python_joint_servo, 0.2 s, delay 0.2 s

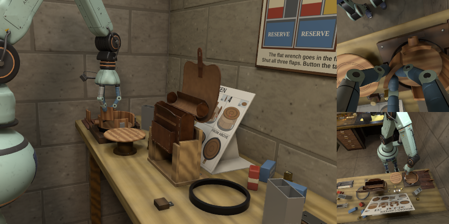R joints -18 19 119 -7 39 -9, 372 114 124, -5 -5 -100, 85 53 -7, 9, tips 0 -14 146, 10 6 145, -10 7 145. Torso joints 278. Base. Camera -121 -909 377, 60 77 -23, 79 -61 4
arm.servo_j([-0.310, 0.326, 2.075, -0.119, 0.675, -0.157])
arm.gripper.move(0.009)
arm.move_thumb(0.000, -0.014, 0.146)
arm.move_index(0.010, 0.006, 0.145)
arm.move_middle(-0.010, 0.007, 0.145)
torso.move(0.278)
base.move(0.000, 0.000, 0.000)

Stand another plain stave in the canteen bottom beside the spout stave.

arm.servo_j([-0.317, 0.412, 2.048, -0.145, 0.640, -0.117])
arm.gripper.move(0.000)
arm.move_thumb(0.000, -0.012, 0.145)
arm.move_index(0.009, 0.005, 0.145)
arm.move_middle(-0.009, 0.005, 0.144)
